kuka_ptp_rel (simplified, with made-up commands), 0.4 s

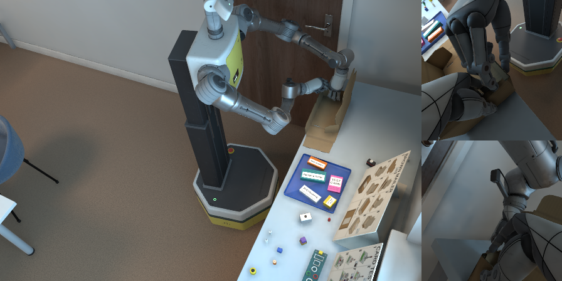R joints 45 -7 -102 61 -38 -57 122, 495 308 853, 45 39 -80, 74 34 58, 20, tips 14 24 134, 16 75 135, 7 47 80, -11 44 71. L joints 27 42 -38 89 65 -81 -73, 562 337 818, 10 35 -93, 23 90 36, 10, tips 22 -68 129, 28 -93 132, 6 -95 140, -16 -91 134. Torso joints 863. Base. Camera 621 -1324 2587, -29 54 -79, 94 29 -15

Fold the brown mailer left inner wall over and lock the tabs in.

R: PTP_REL {A1 -0.35, A2 -0.53, A3 -0.32, A4 -1.57, A5 -0.62, A6 0.61, A7 0.99}
R: GRIP(5.5)
R: SET_thumb({thumb_x -1.3, thumb_y 3.3, thumb_z -1.5})
R: SET_index({index_x 1.3, index_y -14.6, index_z -3.8})
R: SET_middle({middle_x 0.1, middle_y 0.0, middle_z -3.8})
R: SET_ring({ring_x 0.0, ring_y 0.0, ring_z -2.5})
L: PTP_REL {A1 0.04, A2 -0.03, A3 -0.01, A4 -0.11, A5 0.03, A6 0.01, A7 -0.06}
L: GRIP(0.2)
